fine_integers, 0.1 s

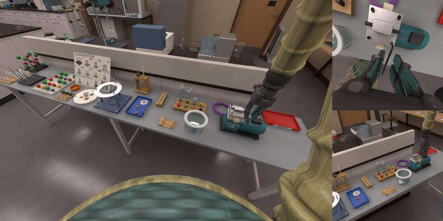R 561 -448 222, 0 0 -100, -37 -93 0, 24. Base. Head 0 46. Camera 131 -1 694, 70 0 -72, 0 -100 0
56125,-44807,22221,30851,-5859,-15,2398,0,0,0,13,8006

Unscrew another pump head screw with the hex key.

56139,-44744,21889,30802,-6128,-18,2400,2,0,4,18,8003
